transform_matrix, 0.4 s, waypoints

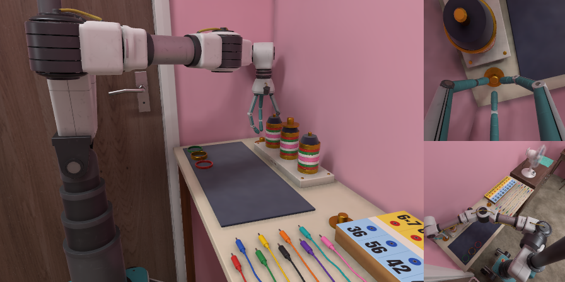R 645 213 55, -1 0 -100, -71 71 1, 28, tips 0 -20 199, 17 10 199, -18 10 198. Base. Camera 170 -869 416, 23 92 -32, 97 -25 -4
matrix: -0.706 -0.708 -0.010 0.645 -0.708 0.706 -0.002 0.213 0.008 0.006 -1.000 0.055; gripper: 0.028; thumb: 0.000 -0.020 0.199; index: 0.017 0.010 0.199; middle: -0.018 0.010 0.198
base: 0.000 0.000 0.000

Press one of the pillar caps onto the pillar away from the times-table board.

matrix: -0.705 -0.709 -0.007 0.645 -0.709 0.705 0.002 0.214 0.004 0.006 -1.000 0.050; gripper: 0.031; thumb: 0.000 -0.022 0.200; index: 0.018 0.011 0.199; middle: -0.019 0.011 0.199
